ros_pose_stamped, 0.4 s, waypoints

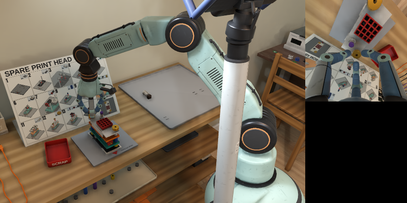R 474 301 131, 0 0 -100, -6 100 0, 31, tips 0 -23 146, 20 12 147, -21 12 147. Base. Camera -354 725 826, 61 -54 -57, -63 -77 6
pose: {position: {x: 0.4744, y: 0.3013, z: 0.1306}, orientation: {x: 0.028, y: -1.000, z: 0.002, w: 0.000}}
gripper: {position: 0.0307}
thumb: {thumb_x: 0.0000, thumb_y: -0.0233, thumb_z: 0.1465}
index: {index_x: 0.0198, index_y: 0.0118, index_z: 0.1467}
middle: {middle_x: -0.0206, middle_y: 0.0118, middle_z: 0.1468}
base: {forward: 0.0000, left: 0.0000, turn_left: 0.000}

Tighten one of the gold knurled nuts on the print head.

pose: {position: {x: 0.4744, y: 0.3014, z: 0.1329}, orientation: {x: 0.103, y: -0.995, z: 0.002, w: 0.000}}
gripper: {position: 0.0251}
thumb: {thumb_x: 0.0000, thumb_y: -0.0189, thumb_z: 0.1465}
index: {index_x: 0.0153, index_y: 0.0088, index_z: 0.1468}
middle: {middle_x: -0.0156, middle_y: 0.0088, middle_z: 0.1468}
base: {forward: 0.0002, left: 0.0000, turn_left: 0.000}
